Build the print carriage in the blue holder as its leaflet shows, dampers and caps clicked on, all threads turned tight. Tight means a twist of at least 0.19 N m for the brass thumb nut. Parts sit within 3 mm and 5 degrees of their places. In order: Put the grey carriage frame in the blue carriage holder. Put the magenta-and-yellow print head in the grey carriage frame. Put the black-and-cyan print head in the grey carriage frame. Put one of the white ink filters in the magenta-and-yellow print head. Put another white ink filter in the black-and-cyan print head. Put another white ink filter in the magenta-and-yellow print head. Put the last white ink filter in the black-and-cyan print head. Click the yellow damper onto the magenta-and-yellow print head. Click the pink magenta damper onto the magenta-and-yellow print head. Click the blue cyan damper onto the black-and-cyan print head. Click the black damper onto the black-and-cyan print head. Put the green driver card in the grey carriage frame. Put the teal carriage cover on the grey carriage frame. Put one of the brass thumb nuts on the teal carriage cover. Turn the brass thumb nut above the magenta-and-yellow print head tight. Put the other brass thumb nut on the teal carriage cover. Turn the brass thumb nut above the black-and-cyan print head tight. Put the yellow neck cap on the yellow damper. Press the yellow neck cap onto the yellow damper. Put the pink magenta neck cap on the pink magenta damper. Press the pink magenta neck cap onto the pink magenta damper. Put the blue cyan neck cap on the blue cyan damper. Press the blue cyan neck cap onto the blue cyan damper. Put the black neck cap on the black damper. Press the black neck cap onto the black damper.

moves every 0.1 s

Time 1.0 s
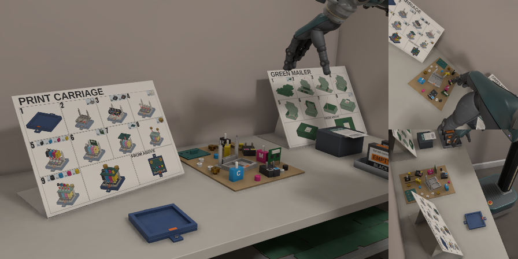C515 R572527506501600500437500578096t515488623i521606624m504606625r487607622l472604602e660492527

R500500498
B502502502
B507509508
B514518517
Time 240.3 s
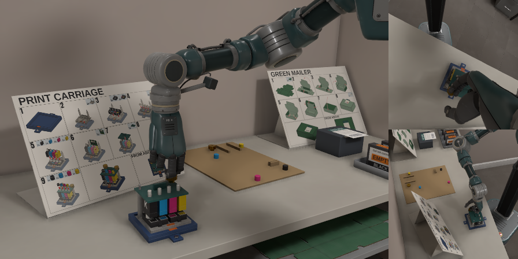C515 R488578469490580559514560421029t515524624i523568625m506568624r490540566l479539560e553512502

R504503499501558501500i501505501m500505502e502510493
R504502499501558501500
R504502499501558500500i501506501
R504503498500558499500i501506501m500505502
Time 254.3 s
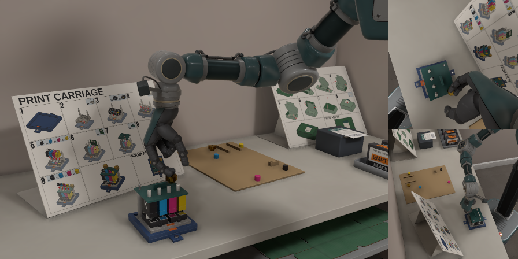C515 R491578464551580469431560541030t515524624i524569626m506570625r490540566l479539560e562525496

R501505496500558499500
R501505495500558498500
R500505496500558498500i501508500e513517484
R500505496500558499500m500506502e513517482
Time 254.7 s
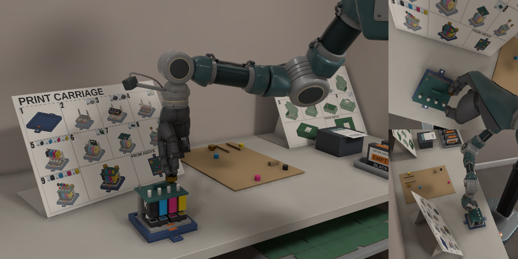C515 R489577462512580441484560578030t515524624i524569625m506570625r490540566l479539560e568532490

R500505497500558499500
R500505497499558499500
R500505498499557499500
R500506498500558499500
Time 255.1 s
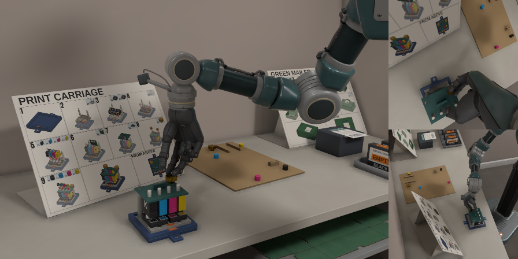C515 R486577463465580451546560565031t515524624i524570625m506570625r490540566l479539560e572540479

R500506499500558500500i501506501e503516463
R500506499500554500500e501513465
R501506499499535500500
R501506498499515499500
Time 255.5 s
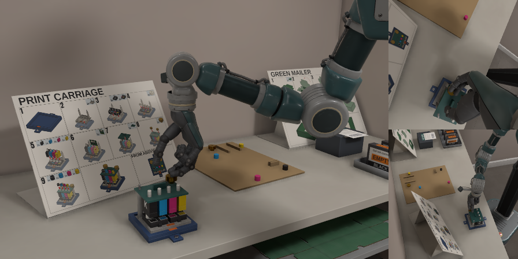C515 R485577465443580480575560527031t515524624i524570625m507570625r490540566l479539560e571545466

hold
hold
R501499498i501506502m500506503
R501494497499497500500
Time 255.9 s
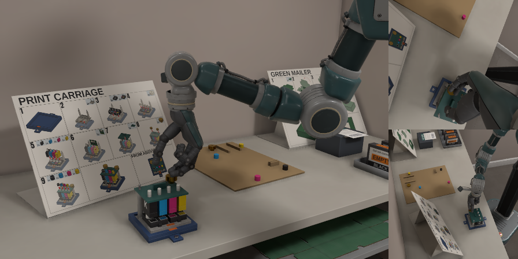C515 R485577464444580480576560527033t515524624i524572626m507573627r490540566l479539560e571545466

R502495497499478500500i500505501
R503497498500457500500i500501500m500500499
R503499499500446501500i499496499m500496498e501485539
R502499498499444501500i499495499m500495498
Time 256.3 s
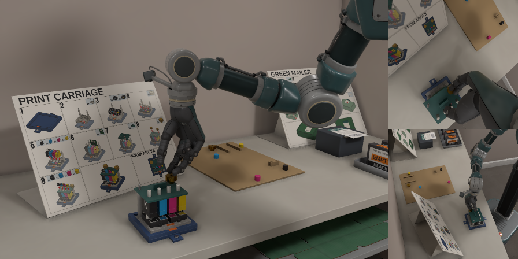C515 R487576463466580451546560565034t515524624i524573626m507573626r490540566l479539560e571542476

R503500498499444500500
R502499498500443500500i500498499m500498499
R503499498500443500500e490479527
R503499499500444500500
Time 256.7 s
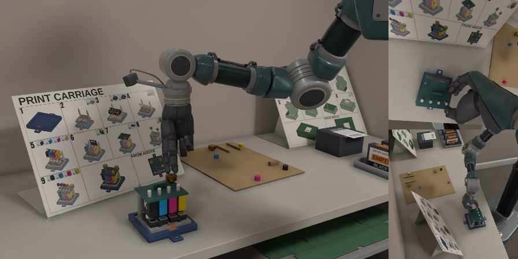C515 R489576462513580441483560578031t515524624i524570625m506570625r490540566l479539560e569534488

R503500500500444500500
R502500500500444500500
R502500500500443500500
R502500501499443500500
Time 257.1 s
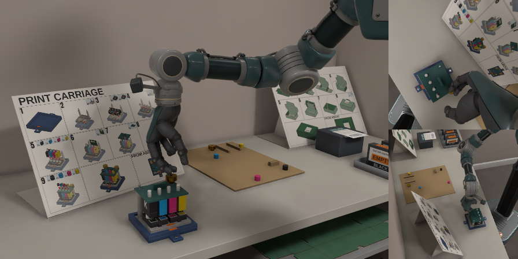C515 R492576464553579470431561540031t515524624i524570625m506570625r490540566l479539560e563526495

R502499501499444500500
R501499501500444501500
R501500501500444501500
R500500501500444500500e488485507
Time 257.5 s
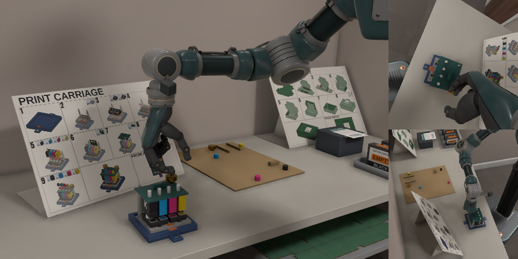C515 R492576466558580518424560477031t515524624i524570625m506570625r490540566l479539560e558521498

R499500501500443500500
R499499501499443500500
R499500500499444500500
R499499500500444500500
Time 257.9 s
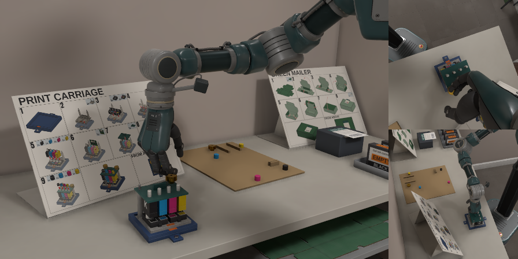C515 R490576469526580554466560428031t515524624i524570625m506570625r490540566l479539560e554515500

R498500499500444500500
R498500499500443500500
R498500499500443500500
R498500499500444500500
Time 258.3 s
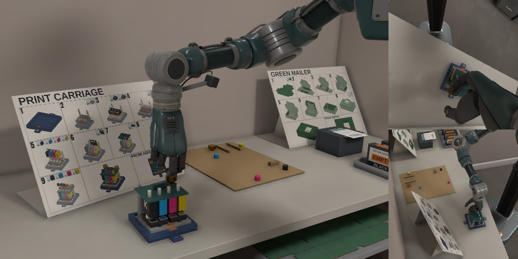C515 R487576469477580556530560426031t515524624i524570625m506570625r490540566l479539560e553511503

R498500498499444499500
R499500497500444499500
R499499497500444500500
R499500496500447500500e501485510
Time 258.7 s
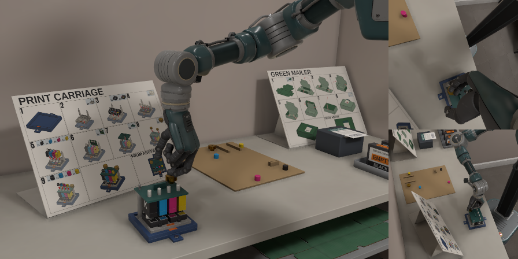C515 R485576467444580522575560471031t515524624i524570625m506570625r490540566l479539560e554506507

R499504497500466500500
R500508498500491500500
R501506499500521500500
R501503500500544500500i500501501
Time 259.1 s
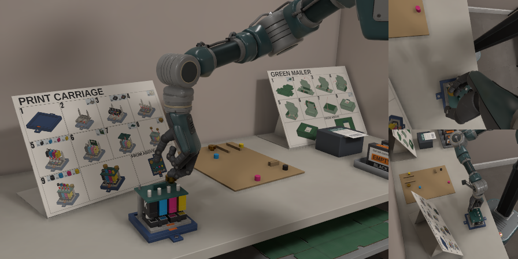C515 R486578467444580522574560471029t515524624i524568625m506568624r490540566l479539560e554505508

R501503501500555500500i500502501
R501502501500558500500i500503501m500503501
R501502501501558500500i500504501m500504502
R502502501501558500500i501505501
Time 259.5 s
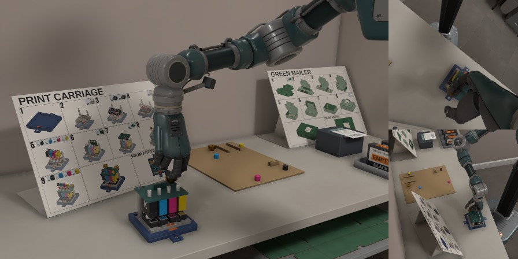C515 R487578469478580556530560426028t515524624i523567625m507568624r490540566l479539560e553511503

R503502500501558500500m499505502
R504503500501558500500i501505501
R504503499501558500500i501505501
R504503499501558500500i501506501m500506502
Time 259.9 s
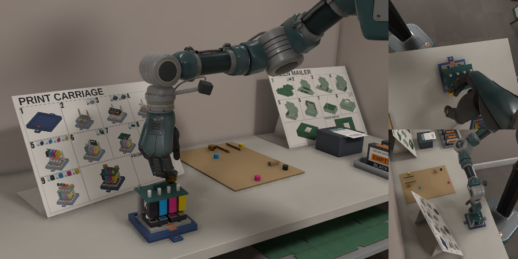C515 R490578469527580554466560427029t515524624i523568625m506568625r490540566l479539560e554516500

R504503498501558500500e506510495
R504503498501558500500e508510496
R503503497501558500500i501507501e510511496
R503503497501558499500m500506502
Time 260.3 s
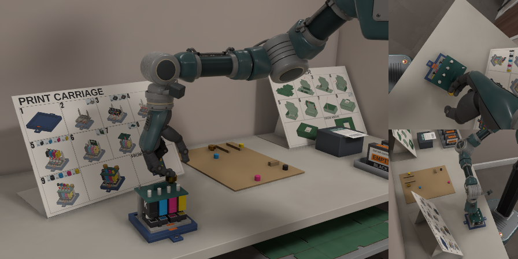C515 R492578467557580517423560476029t515524624i524568625m506569625r490540566l479539560e557520498

R503503497501558499500
R502504496501558499500i501507501m500506502
R502504496501558499500
R502504496500558499500m501507502
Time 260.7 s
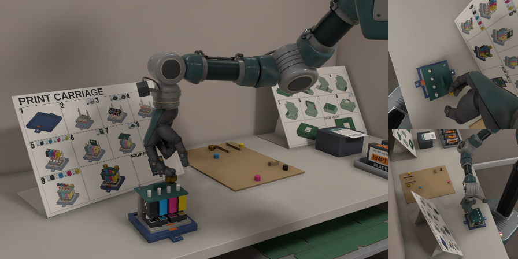C515 R491578464551580469431560540030t515524624i524569625m506569625r490540566l479539560e562525495

R501504496500558499500
R501504496500558499500
R500504497500558499500i501507501m501506502e514517485
R500505497500558499500m501506503
